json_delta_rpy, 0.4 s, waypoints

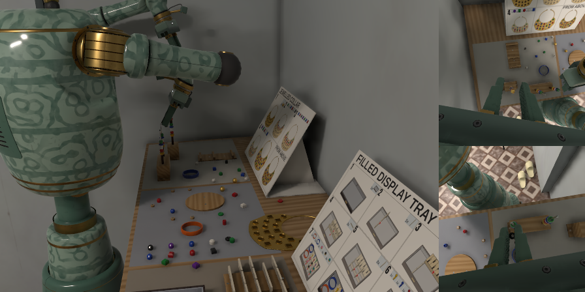R 364 -10 204, -41 29 -87, 59 81 0, 10. L 557 124 408, 19 -34 -92, -86 -50 0, 26. Base. Camera -505 -1141 591, 67 67 -32, 70 -71 -4

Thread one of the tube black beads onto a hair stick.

{"right": {"position": {"x": -3.4, "y": 2.3, "z": -1.2}, "rotation": {"roll": -0.2, "pitch": 0.1, "yaw": -0.2}, "grip": 0.08}, "left": {"position": {"x": -0.4, "y": -0.4, "z": 0.2}}, "base": {"forward": 0.1, "left": 0.1, "turn_left": 0.0}}
